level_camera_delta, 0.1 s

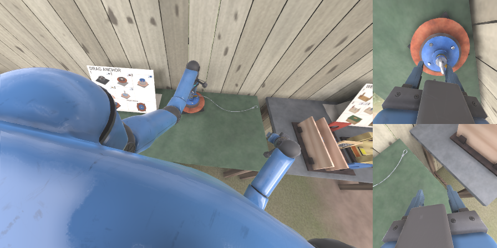R 512 675 266, 39 76 52, 80 0 -60, 59. L 37 696 611, 0 100 0, 63 0 78, 57. Base. Camera 831, 0 88 47, 100 0 0

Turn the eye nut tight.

R500499499500500500500 L509499485500499500499 B500500500
